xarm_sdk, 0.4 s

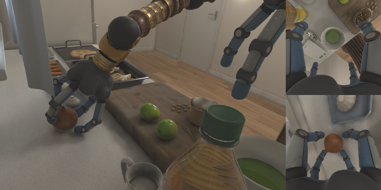R 967 -364 42, 52 -20 -83, -38 81 -44, 84, tips 0 -52 179, 52 0 179, 0 52 179, -52 0 179. L 682 12 255, 0 0 -100, 0 -100 0, 195, tips 0 110 179, 110 0 179, 0 -110 179, -110 0 179. Camera 1066 164 371, -50 -74 -45, -85 53 7
right.set_servo_cartesian([967.1, -364.3, 41.5, -152.1, 20.2, -144.6])
right.set_gripper_position(365)
right.move_thumb(0.0, -52.0, 179.0)
right.move_index(51.6, 0.0, 178.8)
right.move_middle(0.0, 51.6, 178.9)
right.move_ring(-51.6, 0.0, 178.9)
left.set_servo_cartesian([682.5, 12.4, 254.5, -179.9, 0.1, 0.0])
left.set_gripper_position(850)
left.move_thumb(0.0, 109.8, 178.8)
left.move_index(109.8, 0.0, 178.8)
left.move_middle(0.0, -109.8, 178.8)
left.move_ring(-109.7, 0.0, 178.8)

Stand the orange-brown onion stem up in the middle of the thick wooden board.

right.set_servo_cartesian([967.1, -365.2, 41.4, -152.1, 20.2, -144.6])
right.set_gripper_position(322)
right.move_thumb(0.0, -46.0, 179.0)
right.move_index(46.6, 0.0, 178.8)
right.move_middle(0.0, 46.6, 178.9)
right.move_ring(-46.6, 0.0, 178.9)
left.set_servo_cartesian([682.6, 12.3, 254.1, -180.0, 0.1, 0.0])
